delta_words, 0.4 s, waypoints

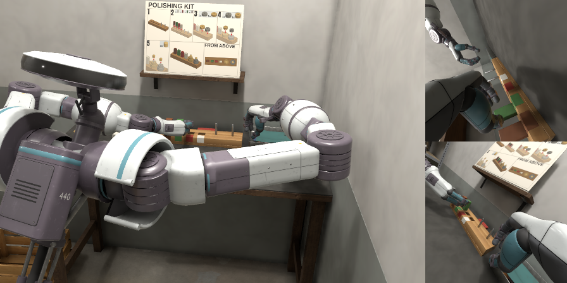R 181 673 1544, -18 93 33, -44 -38 82, 25, tips 21 35 153, 30 80 155, 5 81 154. L -131 692 1630, 11 24 96, -99 1 11, 32, tips 20 -32 153, 30 -84 154, 5 -85 154. Base. Camera 1582, 1 43 91, 100 -3 0

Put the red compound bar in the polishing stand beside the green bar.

R right 0t500500500m501501500 L left 1 up 2 near 7 tipaway 0 open 1t501501500i500499500m501500500 B500500500
